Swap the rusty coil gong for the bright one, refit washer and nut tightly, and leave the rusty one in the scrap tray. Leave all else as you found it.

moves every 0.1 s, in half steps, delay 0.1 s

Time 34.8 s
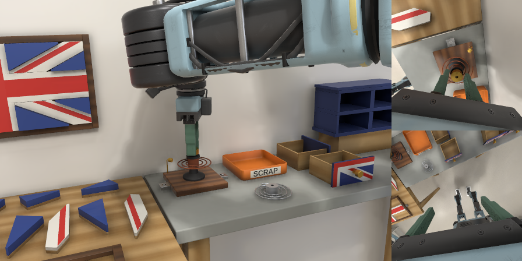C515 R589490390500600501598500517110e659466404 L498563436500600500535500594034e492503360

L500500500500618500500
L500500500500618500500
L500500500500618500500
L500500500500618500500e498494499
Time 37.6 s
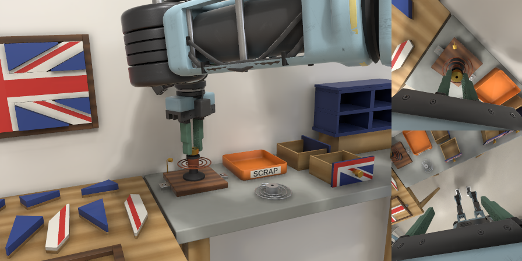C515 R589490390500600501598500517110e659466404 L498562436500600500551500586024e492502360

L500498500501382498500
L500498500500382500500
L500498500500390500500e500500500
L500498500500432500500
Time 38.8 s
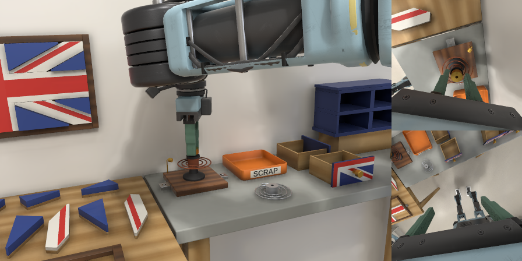C515 R589489390500600501598500517110e659466404 L498562436500600500536500593034e492502360

L501502498500618500500
L500500500500618500500e498494499
L500500500500618500500
L500498500500618500500
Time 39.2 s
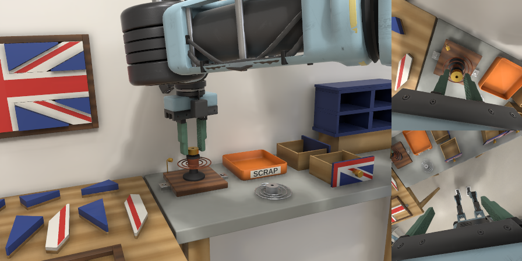C515 R589490390500600501598500517110e659466404 L498562436500600500595500531034e492501360

L500500500500618500500
L500500500502616501500e499494502
L500500500502616501500
L500498500500618500500
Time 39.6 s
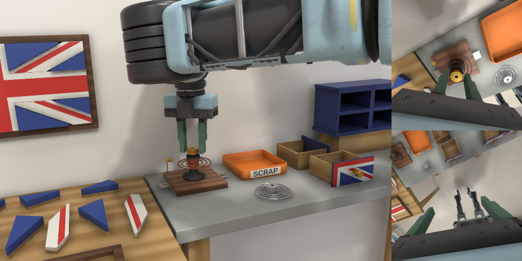C515 R589489390500600501598500517110e659466404 L498562436500600501584500446034e492501359

L500502500499618502500
L499500502500618500500e502496501
L500500500500618500500
L500500500502618501500
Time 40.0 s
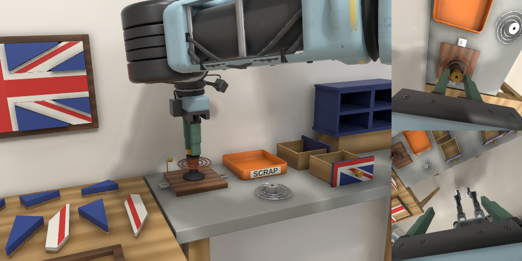C515 R589489390500600501598500517110e659466404 L498562436500600500511500401034e492501360

L501502498500602500466
L500500500500522500500e500494500
L500500500500438500500
L498498499500400500500
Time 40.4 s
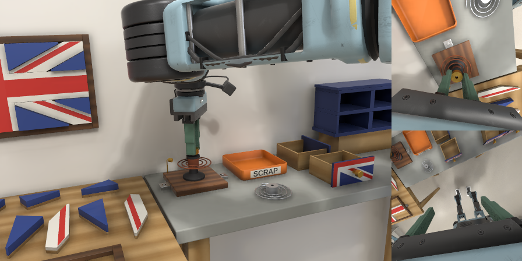C515 R589489390500600501598500517110e659466404 L499562436500600500491500400024e492501360

L498498499500392500500
L498498499500390500500e499498502
L498498499500390500500
L498498499500392500500
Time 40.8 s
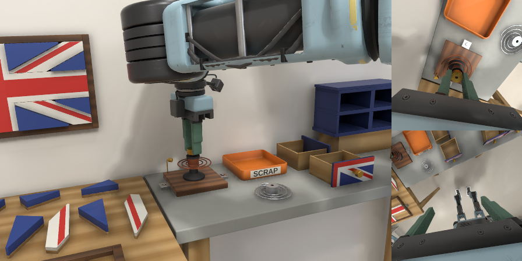C515 R589490390500600501598500517110e659466404 L498562436500600500567500426024e492501360

L498498499500392500500e500498500
L498496499500392500500
L498496499500392500500
L500496497500392500500
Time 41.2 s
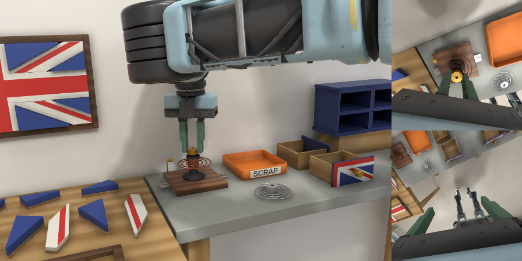C515 R589490390500600501598500517110e659466404 L498562436500600500600500498024e492502360

L500494497500392500500e498496499
L501494498501392498500
L501494498501400498500
L501494498500436500500
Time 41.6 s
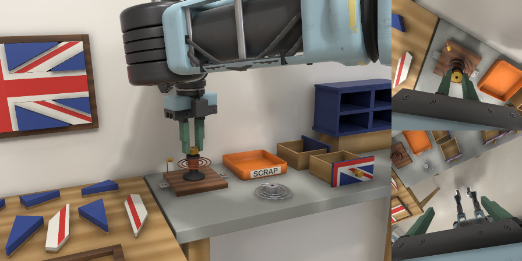C515 R589489390500600501598500517110e659466404 L498562436500600501572500569024e492502359

hold
hold
hold
L500490500500508500500
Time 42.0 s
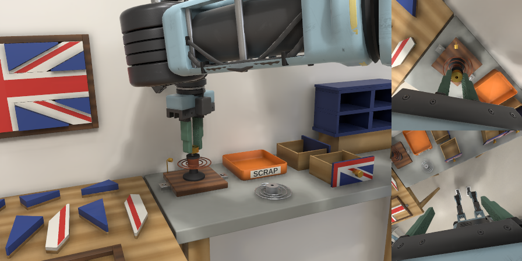C515 R589490390500600501598500517110e659466404 L498561436499600500565500576024e492502359

L503478497500514500500
L510468485500516500500
L521468468500518500500e478480474
L536478447498518499500
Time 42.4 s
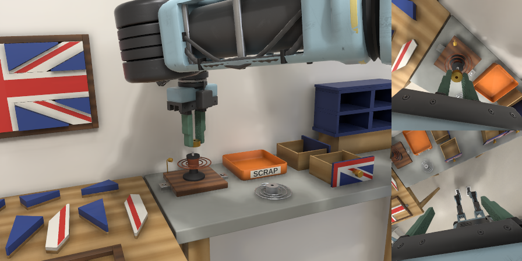C515 R589490390500600501598500517110e659466404 L501556433499600500573500568024e489499356

L548492428498518499500
L552508424498518499500
L550524430500516500500
L541550443498516499500
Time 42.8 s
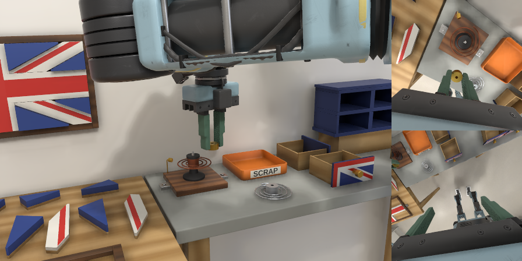C515 R589490390500600501598500517110e659466404 L512557417499600501582500558024e483500346

L531572456498518499500e489520475
L518584471500518500500e496524486
L510582485500518500500e503528497
L504566495500518500500e504524501
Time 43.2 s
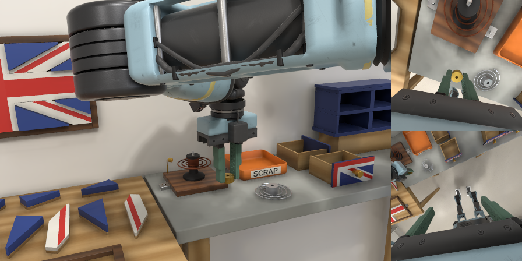C515 R589489390500600501598500517110e659466404 L516574410500600500589500546024e482505343

L500548500500516500500e505516504
L502526501501516498500
L502510501501516498522
L498504499500510500500
